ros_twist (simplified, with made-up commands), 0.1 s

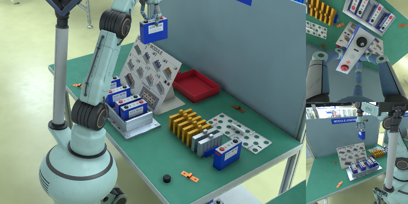R 412 229 479, 1 0 -100, 3 100 0, 26, tips 0 -37 146, 7 11 142, -8 11 142. Base. Camera -502 -1191 1153, 45 70 -56, 84 -54 0

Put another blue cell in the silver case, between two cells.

twist: {linear: {x: -0.193, y: 0.144, z: 0.006}, angular: {x: 0.00, y: 0.00, z: 0.00}}
gripper: {position: 0.011}
thumb: {thumb_x: 0.000, thumb_y: 0.000, thumb_z: 0.000}
index: {index_x: 0.000, index_y: 0.000, index_z: 0.000}
middle: {middle_x: 0.000, middle_y: 0.000, middle_z: 0.000}
cmd_vel: {linear: {x: 0.000, y: 0.000}, angular: {z: 0.00}}
